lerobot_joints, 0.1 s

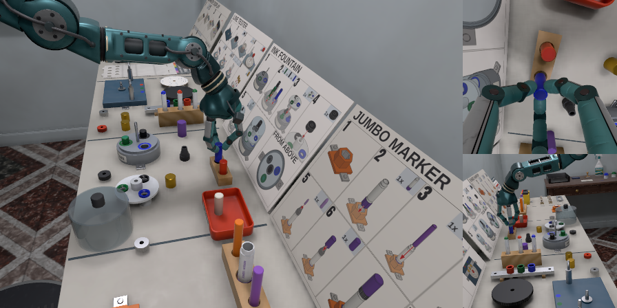R joints 0 49 32 -20 -45 -148, 679 -29 915, 0 0 -100, -92 39 0, 13, tips 0 -14 151, 13 8 151, -14 8 151. Torso joints 784. Camera 447 -706 1361, 31 78 -55, 94 -34 4
{"j1.pos": 0.2, "j2.pos": 49.0, "j3.pos": 32.2, "j4.pos": -20.2, "j5.pos": -45.4, "j6.pos": -147.6, "grip.pos": 9, "thumb_x.pos": 0.0, "thumb_y.pos": -13.6, "thumb_z.pos": 151.2, "index_x.pos": 13.1, "index_y.pos": 7.6, "index_z.pos": 151.4, "middle_x.pos": -13.7, "middle_y.pos": 7.9, "middle_z.pos": 151.0, "t1.pos": 783.5}

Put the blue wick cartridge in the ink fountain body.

{"j1.pos": 0.2, "j2.pos": 49.1, "j3.pos": 31.9, "j4.pos": -20.2, "j5.pos": -45.3, "j6.pos": -147.6, "grip.pos": 0, "thumb_x.pos": 0.0, "thumb_y.pos": 5.3, "thumb_z.pos": 140.7, "index_x.pos": -11.7, "index_y.pos": -6.8, "index_z.pos": 133.7, "middle_x.pos": 11.1, "middle_y.pos": -6.4, "middle_z.pos": 134.4, "t1.pos": 806.6}
